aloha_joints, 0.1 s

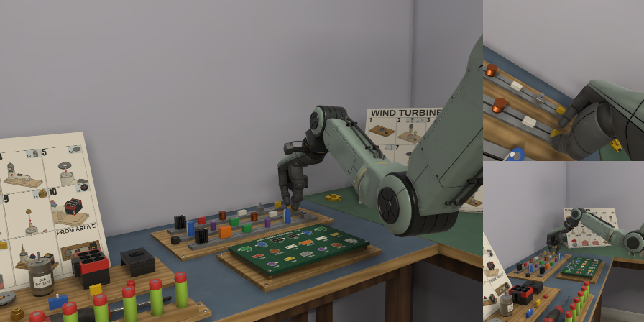R joints 43 35 79 7 -73 -9, 645 -464 796, 8 -4 -100, 83 -55 9, 6, tips 20 38 149, 21 75 150, 8 53 89, -13 48 80. Torso joints 505. Base. Camera 130 513 1104, 56 -81 -18, -83 -56 -4
[0.750, 0.615, 1.375, 0.127, -1.266, -0.157, 0.06, 0.020, 0.038, 0.149, 0.021, 0.075, 0.150, 0.008, 0.053, 0.089, -0.013, 0.048, 0.080, 0.505, 0.000, 0.000, 0.000]

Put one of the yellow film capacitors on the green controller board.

[0.748, 0.609, 1.364, 0.125, -1.247, -0.155, 0.00, 0.020, 0.045, 0.149, 0.022, 0.070, 0.150, 0.008, 0.053, 0.090, -0.013, 0.048, 0.080, 0.505, 0.000, 0.000, 0.000]
